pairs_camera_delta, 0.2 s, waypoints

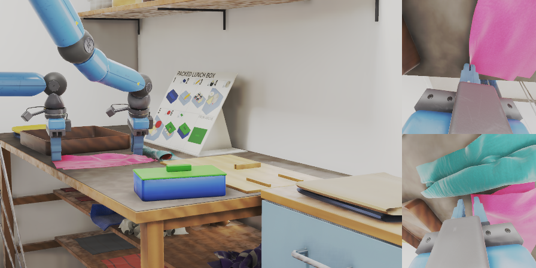R -208 52 2114, -8 92 39, 30 40 -87, 24. L -447 69 2019, -2 98 20, 32 19 -93, 2. Base. Camera 344, -1 -99 -13

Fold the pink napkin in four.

R: position x=-3 y=-1 z=+7 rotation rx=+0.2 ry=+0.0 rz=+0.1 | L: position x=+0 y=+0 z=+0 grip=-2 | base forward=+0 left=+0 turn_left=+0.0
